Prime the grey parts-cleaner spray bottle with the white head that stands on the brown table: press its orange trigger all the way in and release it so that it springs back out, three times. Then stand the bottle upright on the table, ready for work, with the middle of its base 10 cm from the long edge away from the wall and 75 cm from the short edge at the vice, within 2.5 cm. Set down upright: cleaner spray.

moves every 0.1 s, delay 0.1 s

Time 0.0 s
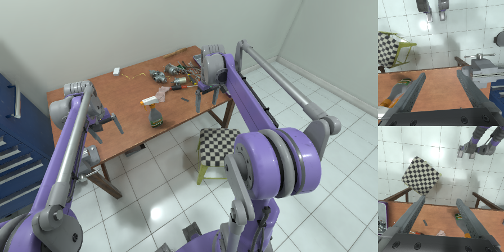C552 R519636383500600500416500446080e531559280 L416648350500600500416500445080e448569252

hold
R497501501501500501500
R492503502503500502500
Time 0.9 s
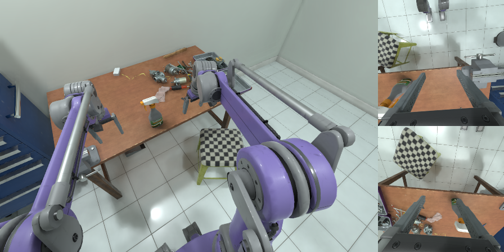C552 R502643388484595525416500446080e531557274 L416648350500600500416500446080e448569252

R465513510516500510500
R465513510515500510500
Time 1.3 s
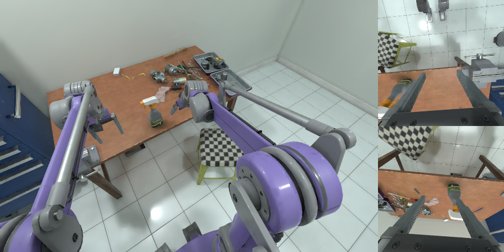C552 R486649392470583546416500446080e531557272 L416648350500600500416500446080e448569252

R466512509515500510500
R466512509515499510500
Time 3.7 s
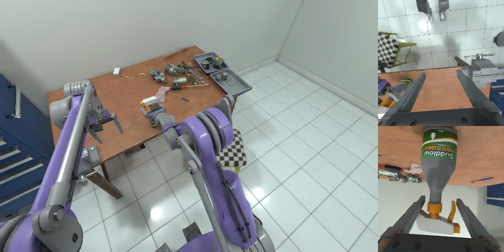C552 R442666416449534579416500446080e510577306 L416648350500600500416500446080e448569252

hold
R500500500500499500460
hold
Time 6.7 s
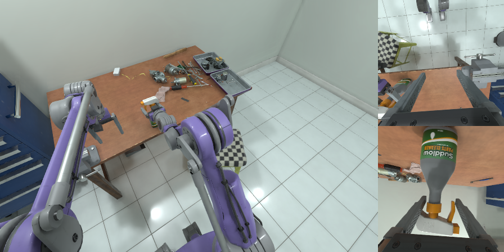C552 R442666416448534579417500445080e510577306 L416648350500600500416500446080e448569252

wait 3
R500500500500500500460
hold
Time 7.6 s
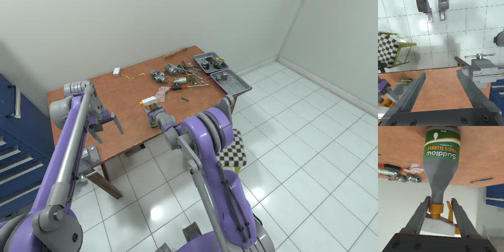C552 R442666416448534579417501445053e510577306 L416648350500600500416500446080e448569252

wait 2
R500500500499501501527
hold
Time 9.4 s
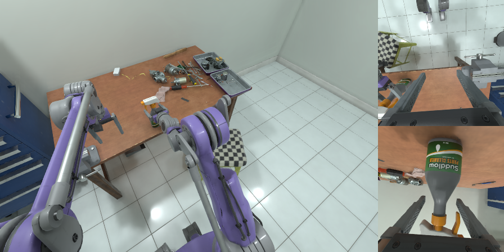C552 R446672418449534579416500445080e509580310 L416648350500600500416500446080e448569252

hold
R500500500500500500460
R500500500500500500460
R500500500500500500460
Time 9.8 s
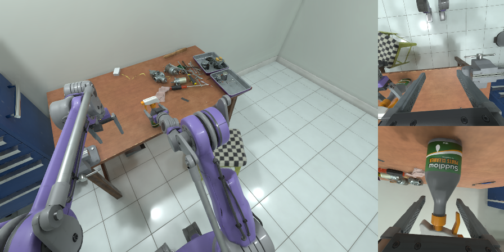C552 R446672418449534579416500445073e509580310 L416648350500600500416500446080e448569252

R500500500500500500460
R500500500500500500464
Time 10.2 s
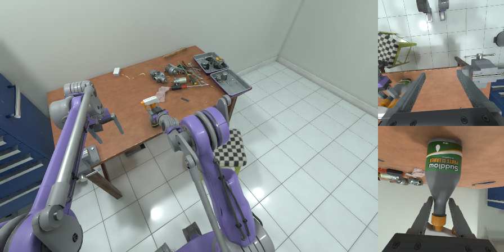C552 R446672418449534579416500445034e509580310 L416648350500600500416500446080e448569252

hold
R500497500
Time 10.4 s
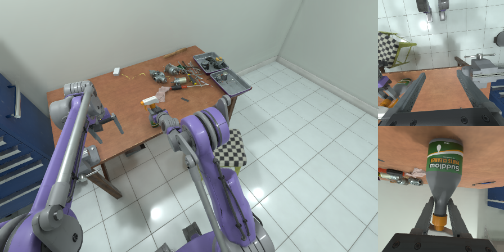C552 R446672418449534579416500445032e509580310 L416648350500600500416500446080e448569252

R500492500
R500488500
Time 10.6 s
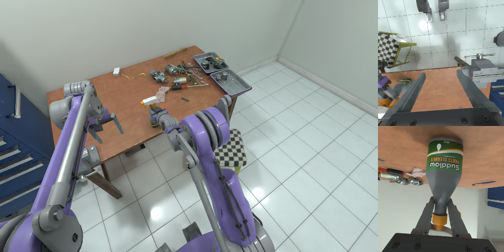C552 R446671418449534579416500445029e509580310 L416648350500600500416500446080e448569252

R500483500
R500484499
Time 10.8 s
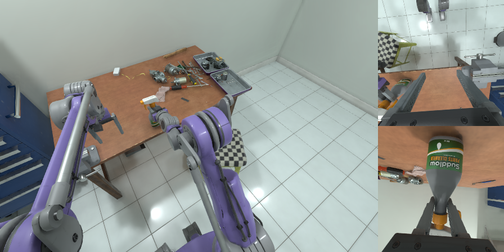C552 R445669418449534579416500445028e510579308 L416648350500600500416500446080e448569252

R500489499
R500494500
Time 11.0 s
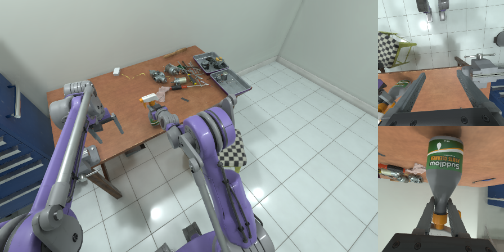C552 R445666418449534579416500445028e511577307 L416648350500600500416500446080e448569252

R500497500
hold
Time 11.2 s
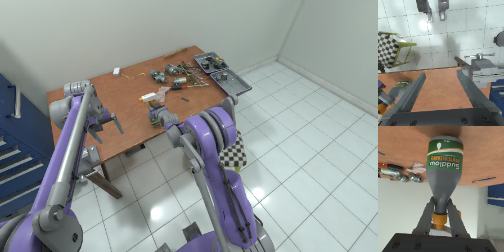C552 R445665418449534579416500445028e511576306 L416648350500600500416500446080e448569252

hold
R504499503
R509499507500501500500
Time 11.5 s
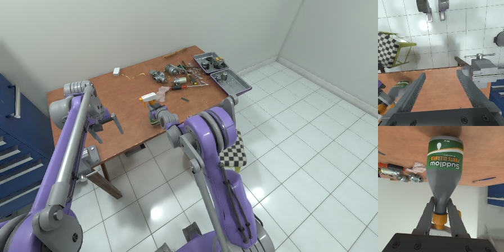C552 R445665418449534579416500445028e511576306 L416648350500600500416500446080e448569252

R517499515500503500500
R524498521500504500500
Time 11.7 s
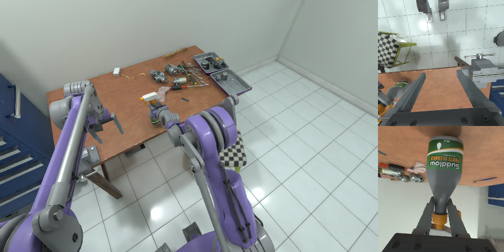C552 R447665420449534579416500446028e512576306 L416648350500600500416500446080e448569252

R529498526500504500500
R533498529500505500500
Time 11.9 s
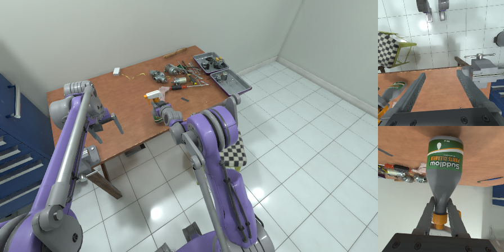C552 R452665424452534580414500448028e513577308 L416648350500600500416500446080e448569252

R535498531500505500500
R535498531500505500500
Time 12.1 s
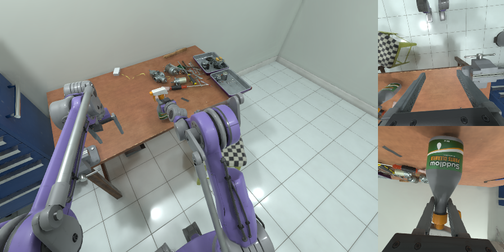C552 R459665431454534582413500451028e515578310 L416648350500600500416500446080e448569252

R535500530500505500500
R533502529501505500500
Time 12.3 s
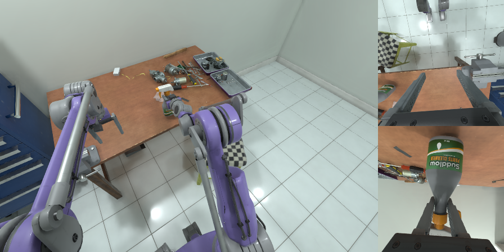C552 R467665438457535584411500455028e517580313 L416648350500600500416500446080e448569252

R526508523501504500500
R517513514500503500500
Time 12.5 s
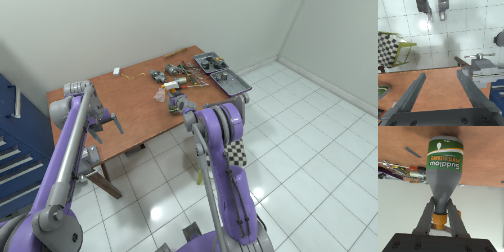C552 R476666446461534586409500459028e519583318 L416648350500600500416500446080e448569252

R509512506
R502508501500501500500
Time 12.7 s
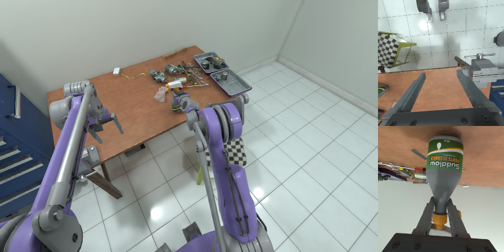C552 R478668448462534586408500460028e519585319 L416648350500600500416500446080e448569252

R500505499
R500503499
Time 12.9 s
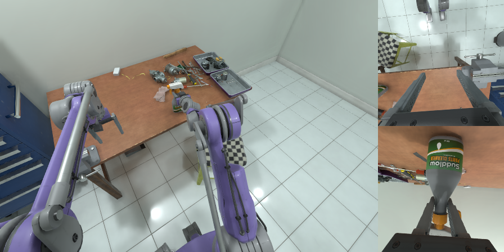C552 R479671449463534586408500461028e519586320 L416648350500600500416500446080e448569252

hold
hold
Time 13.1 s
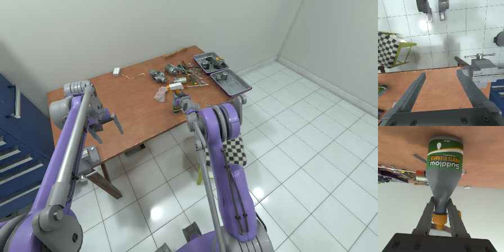C552 R479671449463534587408500461028e519587320 L416648350500600500416500446080e448569252

R500501500500500500522
hold
hold
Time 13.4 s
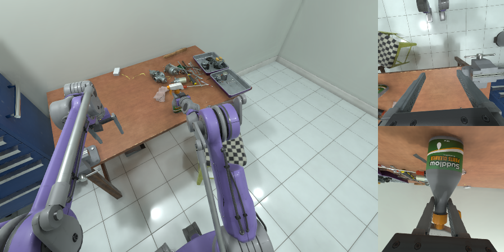C552 R479672449463534587408500461028e519587321 L416648350500600500416500446080e448569252

hold
R500500499
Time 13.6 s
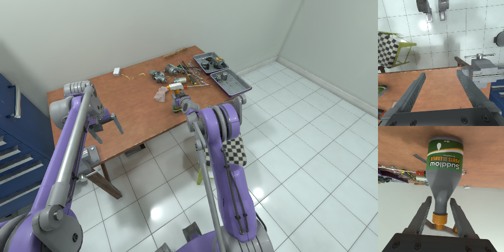C552 R479672449463534587408500461050e519587321 L416648350500600500416500446080e448569252

R501498495
R504495489
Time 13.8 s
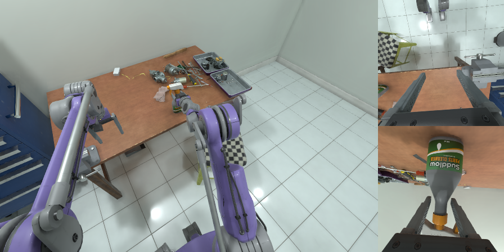C552 R479672449463534587408500461050e519587321 L416648350500600500416500446080e448569252

R509491478
R513488469
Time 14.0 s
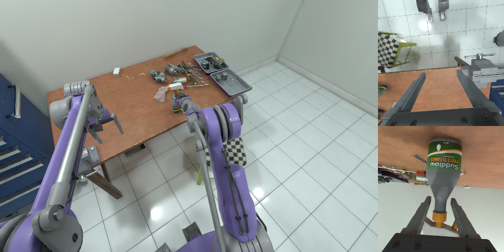C552 R480671447463534587408500461050e520585319 L416648350500600500416500446080e448569252

R514486466
R515486466
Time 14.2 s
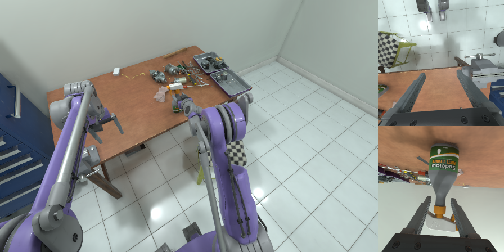C552 R484667438463534587408500461050e522578313 L416648350500600500416500446080e448569252

R515487466
R514488467
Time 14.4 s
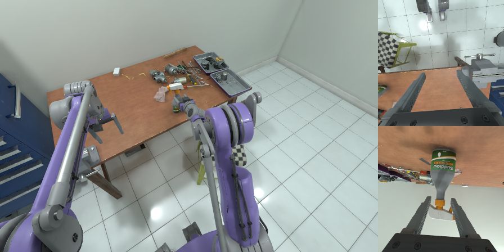C552 R486665432463534587408500461050e523575310 L416648350500600500416500446080e448569252

R510490475
R506494485
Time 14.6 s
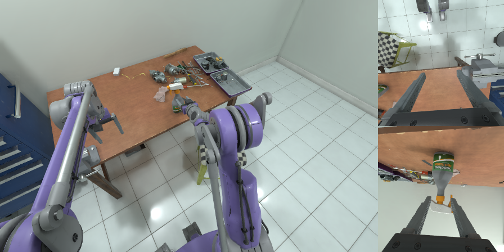C552 R490662423463534587408500461050e525570303 L416648350500600500416500446080e448569252

R502498494
hold
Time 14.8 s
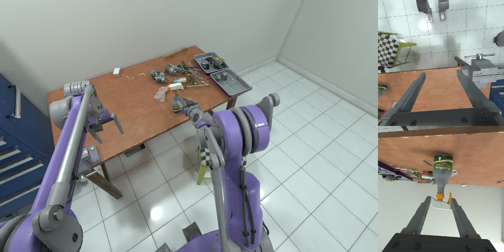C552 R491661421463534587408500461050e525569302 L416648350500600500416500446080e448569252

hold
R500500500
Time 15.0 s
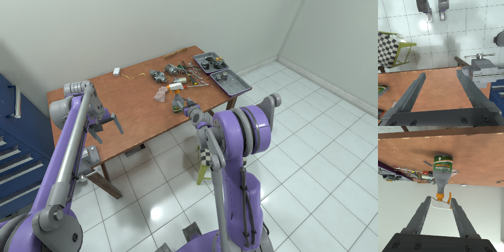C552 R491661421463534587408500461050e525569301 L416648350500600500416500446080e448569252

hold
hold
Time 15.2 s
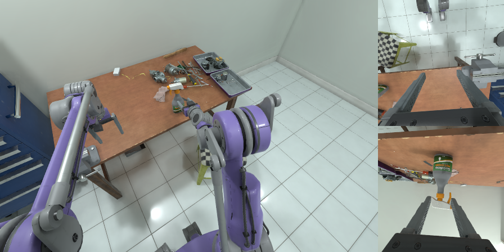C552 R491661421463534587408500461050e525569301 L416648350500600500416500446080e448569252

hold
hold
